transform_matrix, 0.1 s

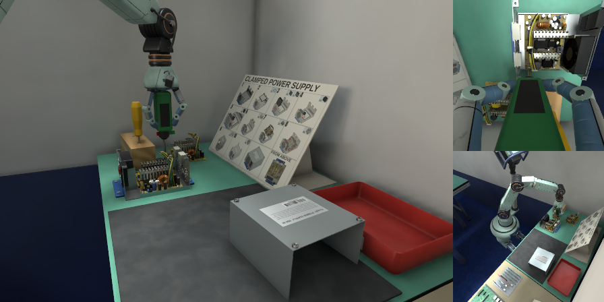R 416 286 149, 0 -2 -100, -87 49 -1, 40, tips 0 -28 145, 26 16 146, -22 14 145. Base. Camera 247 -522 330, 39 87 -31, 91 -41 1
matrix: -0.488 -0.873 -0.001 0.416 -0.872 0.488 -0.024 0.286 0.021 -0.011 -1.000 0.149; gripper: 0.040; thumb: 0.000 -0.028 0.145; index: 0.026 0.016 0.146; middle: -0.022 0.014 0.145
base: 0.000 0.000 0.000

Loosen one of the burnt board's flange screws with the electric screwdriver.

matrix: -0.489 -0.872 0.000 0.416 -0.872 0.489 -0.023 0.286 0.020 -0.011 -1.000 0.143; gripper: 0.026; thumb: 0.000 0.001 0.131; index: -0.010 -0.007 0.123; middle: 0.011 -0.005 0.122
